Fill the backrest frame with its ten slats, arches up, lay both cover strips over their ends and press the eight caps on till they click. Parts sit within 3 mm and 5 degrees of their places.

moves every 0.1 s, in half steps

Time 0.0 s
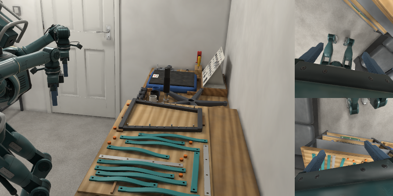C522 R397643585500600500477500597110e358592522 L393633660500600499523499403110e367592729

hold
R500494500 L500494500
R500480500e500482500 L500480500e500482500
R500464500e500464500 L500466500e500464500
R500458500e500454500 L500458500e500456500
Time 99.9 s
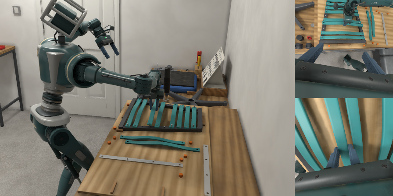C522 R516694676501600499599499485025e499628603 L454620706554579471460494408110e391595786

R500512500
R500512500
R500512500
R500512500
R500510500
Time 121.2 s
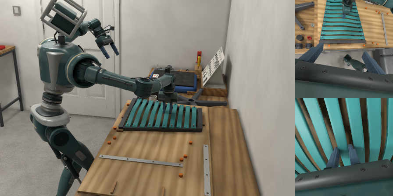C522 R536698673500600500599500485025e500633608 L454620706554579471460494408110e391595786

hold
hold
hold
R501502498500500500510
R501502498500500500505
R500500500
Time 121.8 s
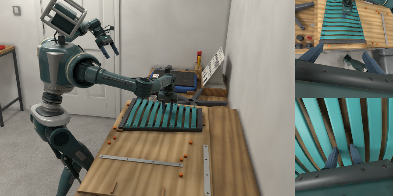C522 R536698673500600500599500485031e500633607 L454620706554579471460494408110e391595786

R500486500
R498470499
R496452486500506500500
R490446468500512500507
R483454445500520500500
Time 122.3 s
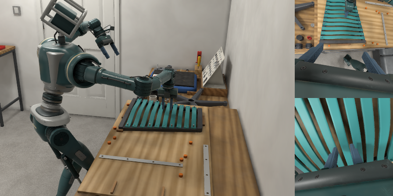C522 R534688669500600500598500479037e499630604 L454620706554579471460494408110e391595786

R477464427499528502500
R472470415499534502500
R470472408500536500500
R466474405500538500500
R469474405500538500500
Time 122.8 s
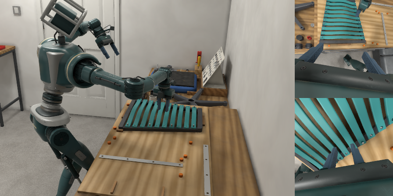C522 R527681645500600500586500449037e489625583 L454620706554579471460494409110e391595786

R469478405499538502500
R469482405499536502500
R468488404499536502500
R468494404500538500500
R469500405500538500500
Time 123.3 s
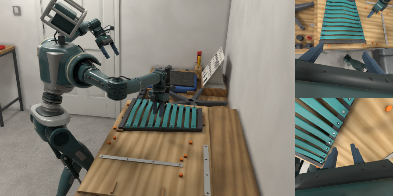C522 R519677620500600500564500423037e471619565 L454620706554579471460494408110e391595786

R468502407500538500500
R469506405499538502500e423484458
R468510404499536502500
R469514405500536500500
R468518404500538500500
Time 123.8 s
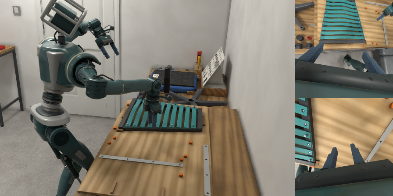C522 R510680595499600500535500406037e451614554 L454620706554579471460494409110e391595786

R469520405500538500500
R468522404500538500500
R468524404499536502500e436490489
R469526405499536502500e444494493
R471526409498536499500e454498496
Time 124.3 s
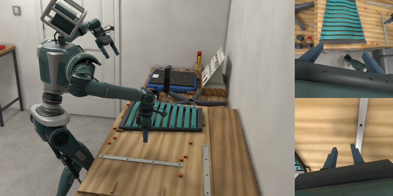C522 R502686571499600500502500400037e434610551 L454620706554579471460494408110e391595786

R472526415498534499500
R478520433500526500500
R484514456500516500500
R494506479500508500500
R498502493
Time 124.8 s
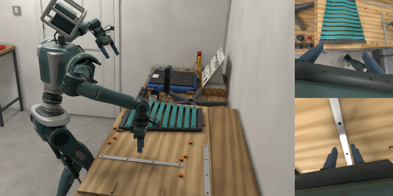C522 R498690558499600500484500401037e427609550 L454620706554579471460494408110e391595786

hold
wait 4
R502500501
hold
hold
hold
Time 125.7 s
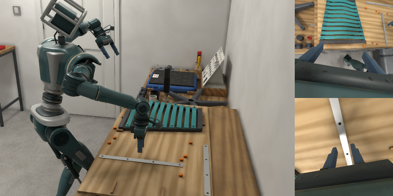C522 R498690558499600500485500401037e428609550 L454620706554579471460494408110e391595786

R500516500
R500534500
R500556500
R500566500e524520499
R500558500e521520499
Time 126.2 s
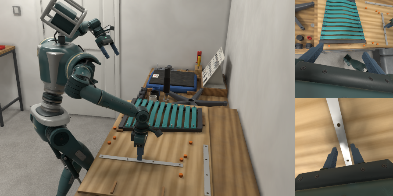C522 R498702558499600500485500401037e431612550 L454620706554579471460494408110e391595786

R500538500e513512500
R500520500
R500506500
hold
R500498500500500500463
hold
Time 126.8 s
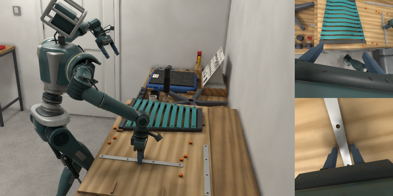C522 R498705558499600500485500401036e433613550 L454620706554579471460494408110e391595786

R500500500
hold
hold
hold
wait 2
R500484500
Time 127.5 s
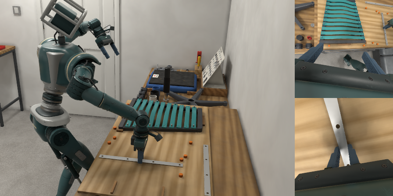C522 R498705558499600500485500401023e433613550 L454620706554579471460494408110e391595786

R500464503
R502444510
R505436522e484490500
R513450547500502500500e500496500
R519470572e522498502
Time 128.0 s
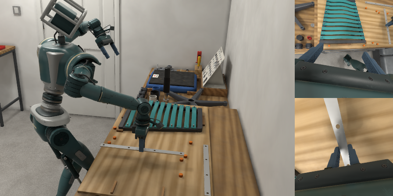C522 R499693563499600500484500401023e430611550 L454620706554579471460494408110e391595786

R525488596500502500500e543500504
R528498608500504500500e559512507
R528500614
R528500614500502500500
R530498612500502500500
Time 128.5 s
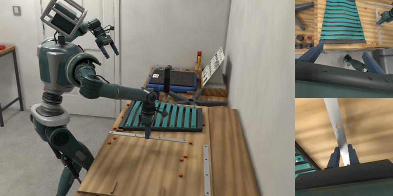C522 R507692593499600499481499402023e446613553 L454620706554579471460494408110e391595786

R530498612500504500500
R528500614
R528500614500504500500
R530500612
R530498612501504498500
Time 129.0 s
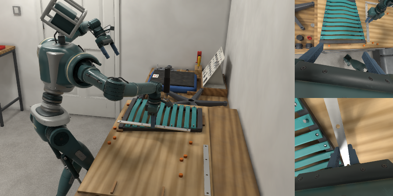C522 R514692623499600499478499402023e469619563 L454620706554579471460494408110e391595786

R527498612
R527498612501504498500
R530498612e576518581
R530500612502502501500e570518588
R530498612500502500500e563516593
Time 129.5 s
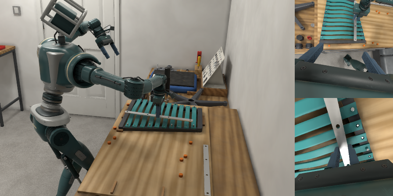C522 R522691652499600499475499403023e489625582 L454620706554579471460494408110e391595786

R527500612500504500500e555516597
R528498614501504498500e548510602
R528498614
R528498611501502498500
R528498611500504500500
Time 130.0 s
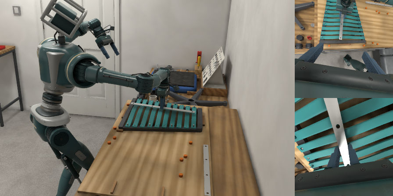C522 R529691682499600499472499404023e501628609 L454620706554579471460494408110e391595786

R528498611500504500500
R530498612501504498500
R528500611
R526504601501502498500
R519512575
